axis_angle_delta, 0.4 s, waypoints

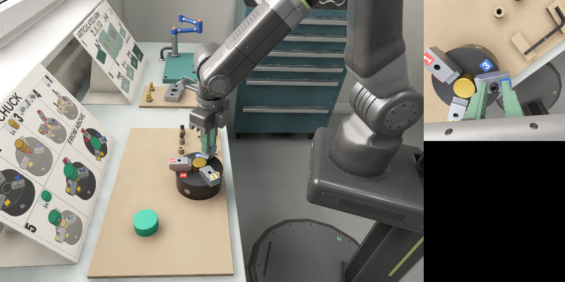R 447 122 113, 0 0 -100, -26 -97 0, 21. Base. Camera 275 678 602, 22 -74 -64, -95 -31 4

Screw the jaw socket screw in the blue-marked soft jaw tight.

position: 0.0 0.0 0.0; rotation: 0.09 -0.14 -0.99 0.2; gripper: 0.0
base: 0.0 0.0 0.0
